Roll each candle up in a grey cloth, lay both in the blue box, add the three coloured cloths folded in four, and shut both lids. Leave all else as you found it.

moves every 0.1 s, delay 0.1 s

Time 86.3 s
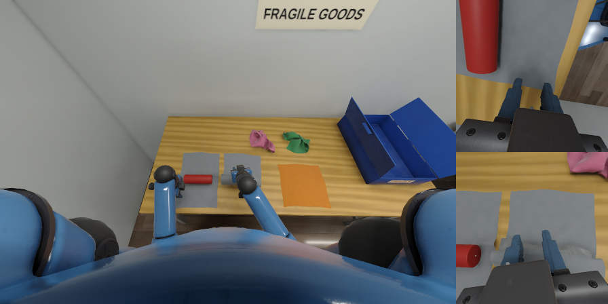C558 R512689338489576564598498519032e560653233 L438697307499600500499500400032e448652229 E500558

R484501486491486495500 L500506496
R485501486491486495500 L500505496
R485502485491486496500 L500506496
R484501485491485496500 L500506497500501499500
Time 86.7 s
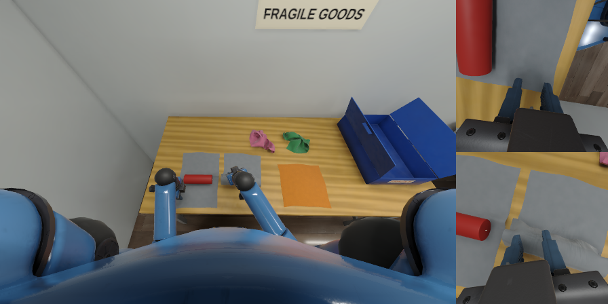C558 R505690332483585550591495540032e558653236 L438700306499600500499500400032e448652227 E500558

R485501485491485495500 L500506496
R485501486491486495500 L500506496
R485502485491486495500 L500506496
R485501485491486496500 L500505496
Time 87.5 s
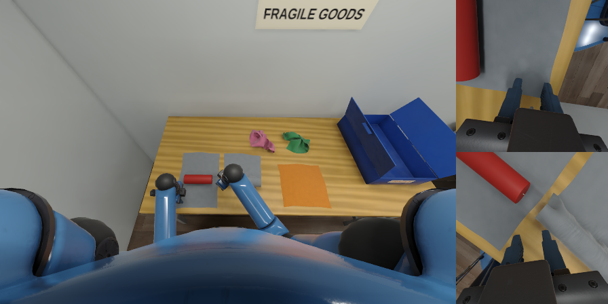C558 R492691319481596518564499577032e551653247 L437705302500600500498500400032e449651223 E500558

R485510486497484494500 L500506497
R485511486497484494500 L500506498
R485510486498484495500 L500507498
R485510485498484495500 L500507498
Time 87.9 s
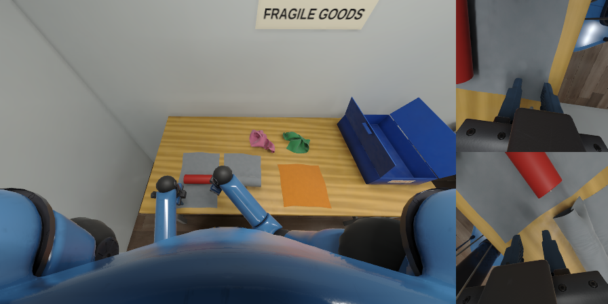C558 R485696312487599509543498590032e547653250 L438708301500600500498500400032e449651222 E500558

R485510486498483494500 L500507498
R485510486498483494500 L500506498
R486510486497484494500 L500506498
R487513487498486495500 L500507498
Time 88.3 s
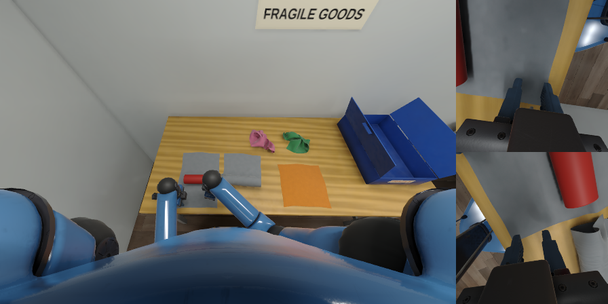C558 R479700306494600504519498598032e543652253 L438711300500600500498500400032e449651221 E500558

R489517489498489496500 L500507499
R492523491499493498500 L500507499
R495528493 L500506500
R498525496500499500500 L500505500
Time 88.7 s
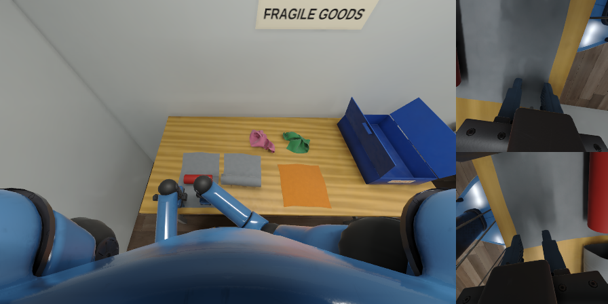C558 R474708301500600500502500600032e539652254 L438714300500600500498500400032e449651221 E500558

R499517499 L500503500
R499508500
hold
L500500500
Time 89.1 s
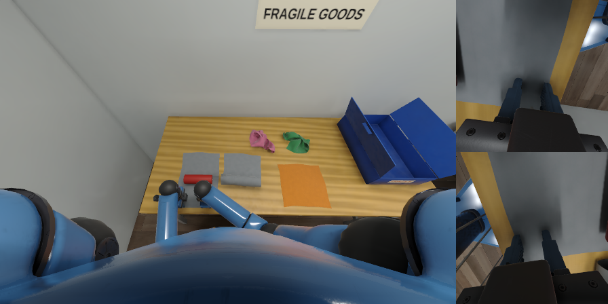C558 R473716300500600500501500600032e538652254 L437716300500600500498500400032e449651221 E500558

hold
R501500500 L500500500
R501501500 L500501500
R500502500 L500503500
R500502500 L500503500
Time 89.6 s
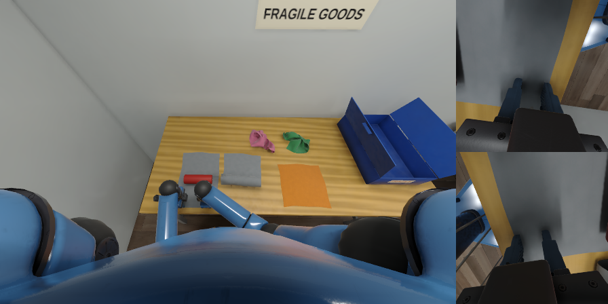C558 R473716300500600500501500600032e539652254 L437717300500600500498500400032e449651221 E500558

R500503500 L500503500
hold
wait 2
R500503500500500500496 L500503500500500500496
hold
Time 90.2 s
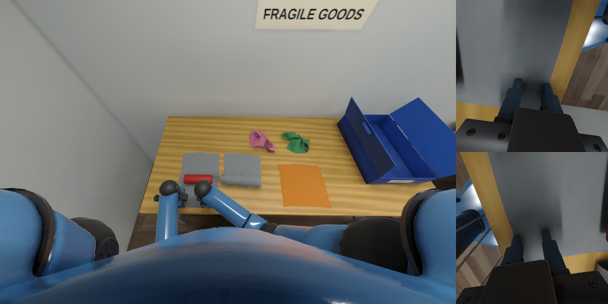C558 R473717300500600500501500600032e538652254 L437717300500600500498500400032e449651222 E500558

hold
R500503500
hold
hold
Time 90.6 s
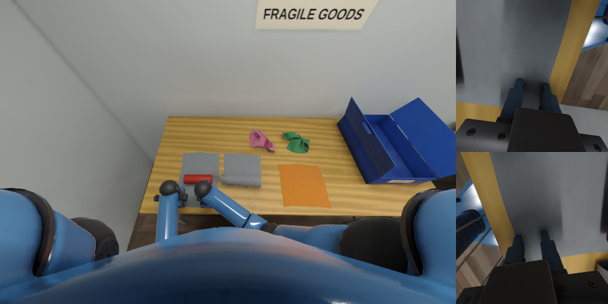C558 R473717300500600500501500600028e538652255 L437717300500600500498500400028e449651222 E500558

R500503500500501500496 L500503500500500500496
hold
R500503500500500500496 L500503500500500499496
hold
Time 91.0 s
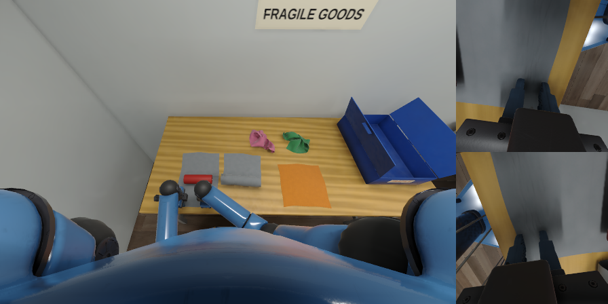C558 R473717300500600500502500600020e538652255 L437717300500600500498500400021e449651222 E500558

L500503500500500500497
hold
R500502501500500500496 L500503500500500500497
hold
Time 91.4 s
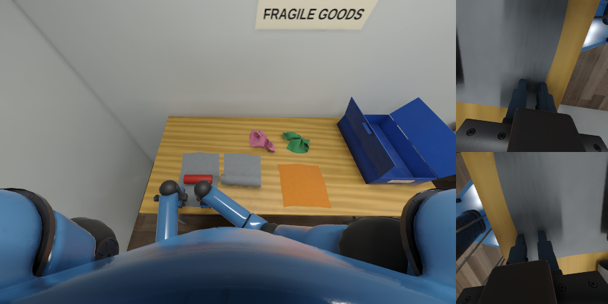C558 R473717300500600500501500600016e538652255 L437717300500600500498500400016e449651222 E500558

R500502501501500500496 L500503501500500500496
hold
R501503500500500499497
hold
